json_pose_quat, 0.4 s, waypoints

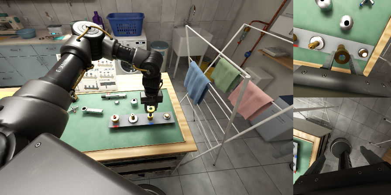R 340 -299 326, 0 0 -100, -42 -91 0, 110. L 501 182 138, 0 0 -100, 50 -86 1, 43. Base. Camera 123 34 652, 63 29 -72, 42 -91 0
{"right": {"position": [0.340, -0.299, 0.326], "rotation": [0.000, 0.976, -0.218, -0.002], "gripper": 0.110}, "left": {"position": [0.501, 0.182, 0.138], "rotation": [0.002, 0.966, 0.260, 0.001], "gripper": 0.043}, "base": [0.000, 0.000, 0.000]}

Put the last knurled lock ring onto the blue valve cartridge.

{"right": {"rotation": [-0.003, 0.977, -0.213, 0.000]}, "left": {"position": [0.496, 0.183, 0.136], "rotation": [0.002, 0.965, 0.263, 0.001], "gripper": 0.033}}
